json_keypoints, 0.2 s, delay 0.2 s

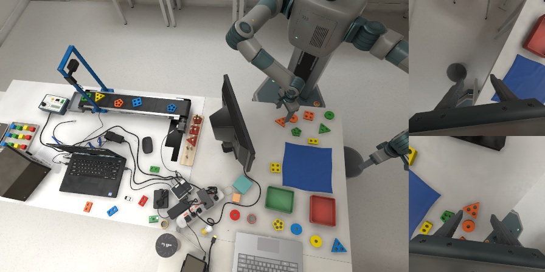R 484 101 74, -1 -1 -100, -53 -85 1, 84. L 508 571 119, 0 0 -100, 88 -48 0, 80. Base. Camera 1202 253 1265, -27 -32 -91, -62 78 -9
{"right": {"points": [485.3, 102.2, 193.7, 511.7, 144.8, 72.9, 456.7, 57.0, 74.4]}, "left": {"points": [507.6, 570.6, 238.6, 551.9, 546.6, 118.8, 464.4, 594.6, 118.4]}, "base": [0.0, 0.0, 0.000]}

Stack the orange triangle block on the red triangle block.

{"right": {"points": [496.8, 121.6, 176.2, 524.1, 165.1, 56.0, 469.2, 77.3, 56.4]}, "left": {"points": [507.5, 570.5, 238.8, 551.8, 546.4, 119.0, 464.3, 594.4, 118.5]}, "base": [0.1, 0.2, 0.000]}
